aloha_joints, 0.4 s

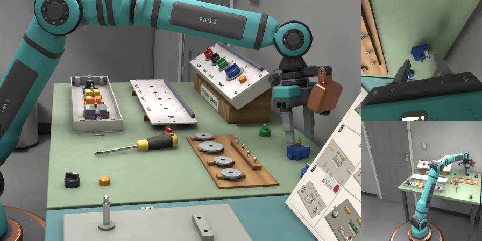R joints 4 25 74 -10 71 44, 940 -93 53, 17 -18 -97, 71 70 -1, 60. Base. Camera 774 -1249 448, -10 95 -31, 99 11 4
[0.063, 0.431, 1.288, -0.179, 1.237, 0.769, 0.54, 0.000, 0.000, 0.000]

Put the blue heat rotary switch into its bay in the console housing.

[0.063, 0.434, 1.330, -0.182, 1.191, 0.778, 0.54, 0.000, 0.000, 0.000]
